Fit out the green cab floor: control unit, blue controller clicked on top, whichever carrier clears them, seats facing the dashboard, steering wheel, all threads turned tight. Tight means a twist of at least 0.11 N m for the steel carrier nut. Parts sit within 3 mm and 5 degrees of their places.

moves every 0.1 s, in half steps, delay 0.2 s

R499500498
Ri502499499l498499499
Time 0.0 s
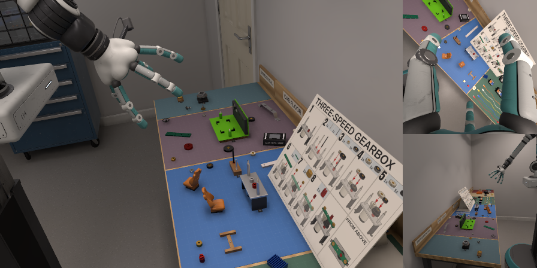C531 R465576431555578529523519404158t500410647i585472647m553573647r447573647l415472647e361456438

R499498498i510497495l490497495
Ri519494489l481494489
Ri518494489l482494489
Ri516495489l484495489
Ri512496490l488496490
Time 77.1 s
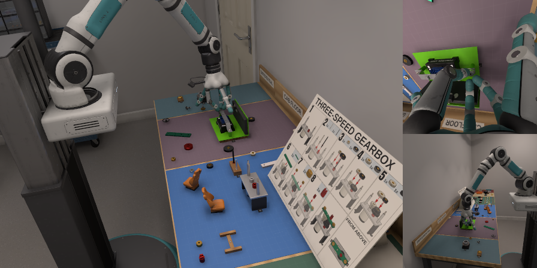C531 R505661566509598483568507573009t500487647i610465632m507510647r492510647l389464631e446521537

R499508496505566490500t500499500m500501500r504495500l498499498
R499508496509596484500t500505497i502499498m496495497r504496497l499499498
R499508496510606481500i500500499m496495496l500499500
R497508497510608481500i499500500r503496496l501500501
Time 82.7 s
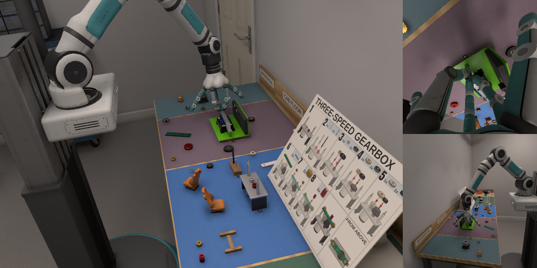C531 R505660566508598483552481417011t500486647i612464629m508511647r492511647l388463630e446521537

R499498496490394519500
R499498496490394519500
R499498498492396518500
R497500499492396518500
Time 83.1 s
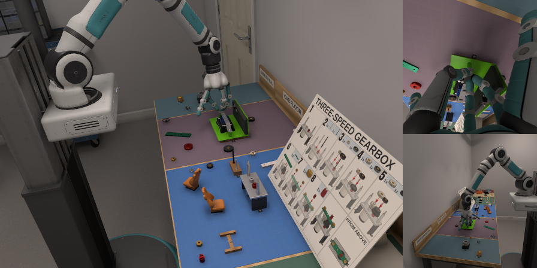C531 R505660566508598483597488481011t500486647i612463629m508511647r492511647l388463629e446521537

R499498498492394518500
R499498496490394519500
R499498498490396519500t500501500m499499500r501499500
R497506499494426513500t500504500m497496500r503496500
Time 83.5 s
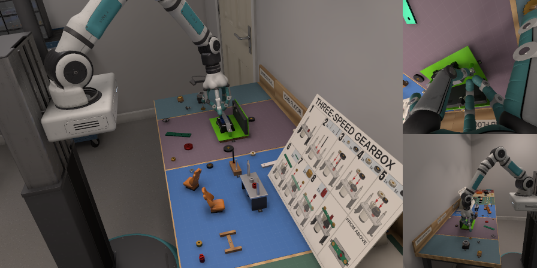C531 R505660566508598483588501547011t500486647i612463629m508511647r492511647l387463629e446521537

R497514499t500505500m497495500
R499514496502524495500t500505500m498497500r504495500
R499508496506572487500t500505500m500499499r502498500
R499508496509600484500t500504500r501500499
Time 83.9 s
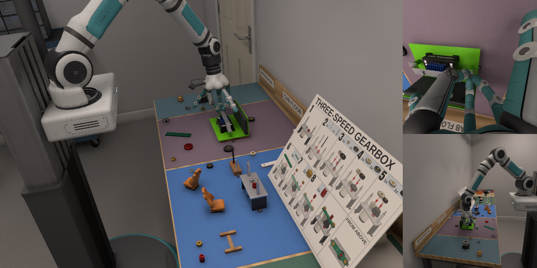C531 R505661566508598483573505568005t500491646i612463629m507510648r494508648l387463629e447521537

R499510496510608481500t500503498m495494496r503495496
R499510498510608481500t500504497i497501503m494492496r504493496l503501503
R501510497510608481500t500504496i495502504m493491495r504493496l505502505
R501510497510608481500t500505496i494502505r505494496l506502505
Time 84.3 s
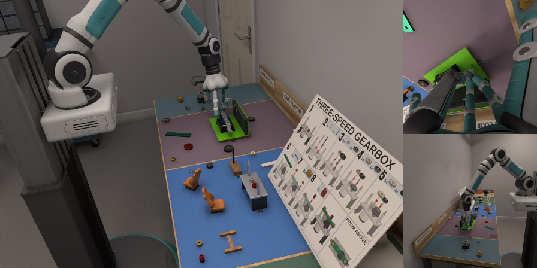C531 R504661566508598483600492500002t500493646i612463629m507509648r494506647l388464629e446522537

R501510497509608479500t500507496i494502505m494492495r506494496l506502505
R501510497509608479500i495501504m494492495r507494495
R501510497510608481500t500508495i495502504m493492494r508493494l505502504
R503510497510608481500t500509495i494502504m493492494l506502504
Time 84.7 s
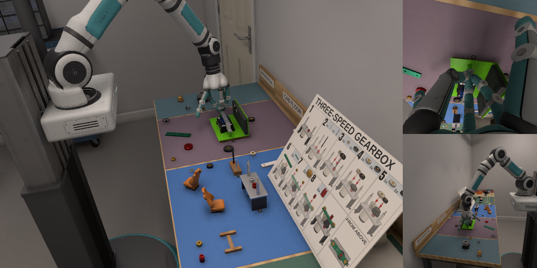C531 R504661566508598482568481429000t500493645i605466635m506506647r494505647l394466635e446522537

R503510497510608481500t500510494i494502504m492491493r508492493
R501510497509608479500i494502504m492491493r509491493l505501503
R503510497509586484500t500512493i494502504m491490492r509490492l505501503
R503510497505544492500t500512492i495502503r510490492l506502503
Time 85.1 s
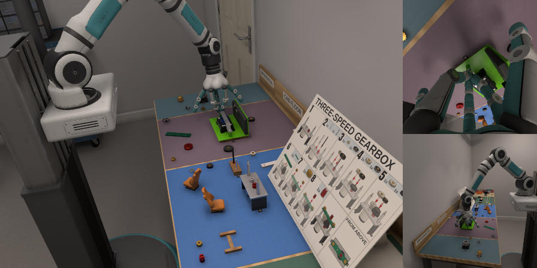C531 R504661566508598482486483402000t500492646i598468640m506506647r494506646l401468640e447522537

Rt500513491i495502503m490489491r510489491l506502503
Rt500514490i496501502l505502503
Ri496501502l504501502
R503506497t500513492i499500500m491490491r509490492l501500501
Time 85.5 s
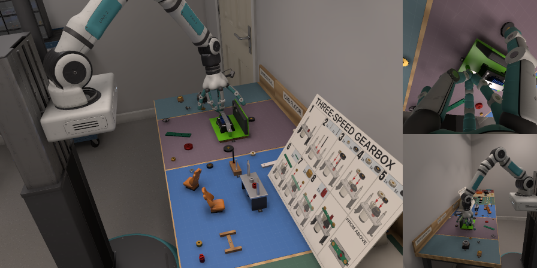C531 R504661566507598483476485404000t500492646i592470644m506506647r494505646l408470644e447522537

R503496497t500506496i509497495m495496495r505496496l491497495
R503492497499478503500t500497500i516495490m500503499r500503500l487496492
R503492497495436508500t500494501i516495489m502505500r499506500l483495488
R501494497492406514500i512496491
R497496499492396518500i508497493m501504501l490497492
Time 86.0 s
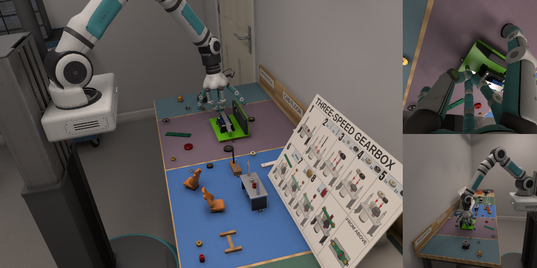C531 R505660566508598483497483402004t500490645i605466636m507507646r493507646l397467637e446521537

R497498499492394518500
R497498497492394518500
R499498496490394519500i502499498
R499498498490394519500i503499497
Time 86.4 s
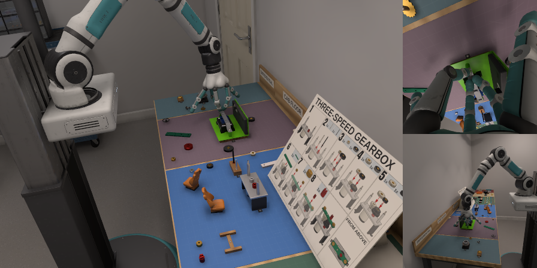C531 R505660566508598483562482424011t500486647i611464631m508511646r492511646l387464629e446521537

R499500498492394518500
R497498499492394518500
R499498496490396519500
R499498498490396519500
